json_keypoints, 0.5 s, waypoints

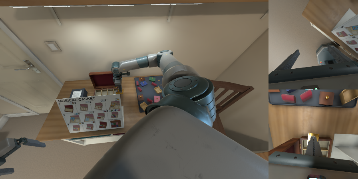R 539 -377 91, -1 0 -100, -64 77 1, 3. L 530 288 189, 0 0 -100, 0 -100 0, 128. Base. Head -50 52. Camera 105 -60 769, 39 -47 -79, -77 -64 0
{"right": {"points": [539.4, -377.4, 210.9, 546.1, -385.8, 90.8, 531.5, -368.4, 90.9]}, "left": {"points": [529.8, 288.0, 309.4, 529.5, 213.9, 189.4, 529.6, 361.9, 189.4]}, "base": [0.0, 0.0, 0.000], "head": [-0.871, 0.908]}

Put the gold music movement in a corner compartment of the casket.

{"right": {"points": [641.8, -277.2, 213.4, 651.4, -277.2, 93.3, 631.4, -276.9, 93.4]}, "left": {"points": [529.7, 288.2, 309.6, 529.5, 213.9, 189.8, 529.6, 361.9, 189.4]}, "base": [0.0, -0.2, 0.000]}
